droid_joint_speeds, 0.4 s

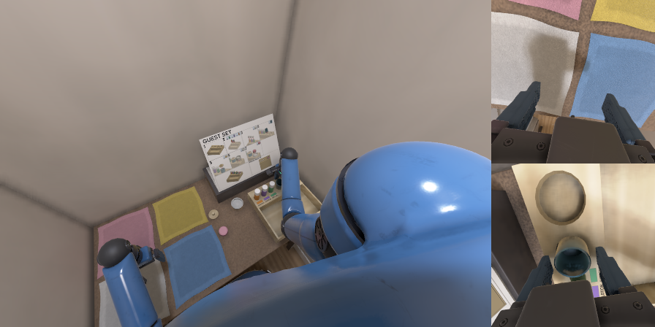R joints 34 15 85 0 -100 56, 453 -463 108, 0 1 -100, -100 -1 0, 66. L joints 4 -8 119 0 -111 -4, 377 237 147, 0 0 -100, 1 -100 0, 94. Torso joints 810. Base. Camera 97 -38 911, 55 -31 -78, -49 -87 0

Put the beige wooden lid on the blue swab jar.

[0.09, -0.31, 0.69, -0.02, -0.38, -0.10, 0.39, 0.00, 0.00, 0.00, 0.00, 0.00, 0.00, 0.00, 0.000, 0.000, 0.000, 0.000]
